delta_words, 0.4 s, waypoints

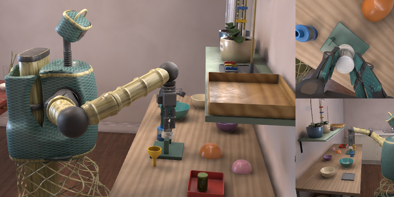R 91 618 1687, 1 100 0, 21 0 -98, 36. Camera 758, 0 29 96, 100 0 0

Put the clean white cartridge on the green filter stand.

R left 1 down 12 tipaway 0 close 2
